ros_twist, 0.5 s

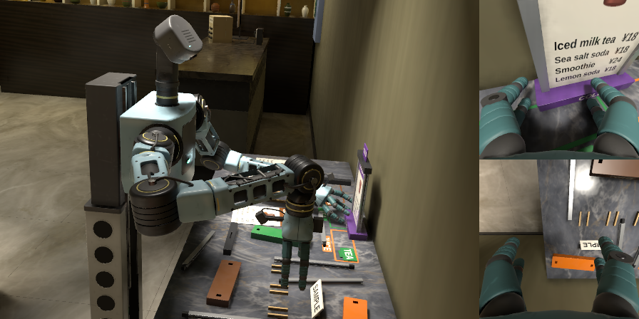R 427 -380 194, 0 0 -100, 0 100 0, 112, tips 19 -66 131, 19 66 131, -19 66 131, -19 -66 131. L 632 293 33, 87 -26 -41, -29 -96 0, 92, tips 19 54 131, 19 -54 131, -19 -54 131, -19 54 131. Base. Camera 372 -1348 782, -7 94 -34, 99 10 5

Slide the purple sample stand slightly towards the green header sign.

right_twist: {linear: {x: 0.000, y: 0.000, z: 0.000}, angular: {x: 0.00, y: 0.00, z: 0.00}}
right_gripper: {position: 0.112}
right_thumb: {thumb_x: 0.000, thumb_y: 0.000, thumb_z: 0.000}
right_index: {index_x: 0.000, index_y: 0.000, index_z: 0.000}
right_middle: {middle_x: 0.000, middle_y: 0.000, middle_z: 0.000}
right_ring: {ring_x: 0.000, ring_y: 0.000, ring_z: 0.000}
left_twist: {linear: {x: 0.016, y: -0.027, z: 0.000}, angular: {x: 0.00, y: 0.00, z: 0.00}}
left_gripper: {position: 0.092}
left_thumb: {thumb_x: 0.000, thumb_y: 0.000, thumb_z: 0.000}
left_index: {index_x: 0.000, index_y: 0.000, index_z: 0.000}
left_middle: {middle_x: 0.000, middle_y: 0.000, middle_z: 0.000}
left_ring: {ring_x: 0.000, ring_y: 0.000, ring_z: 0.000}
cmd_vel: {linear: {x: 0.000, y: 0.000}, angular: {z: 0.000}}
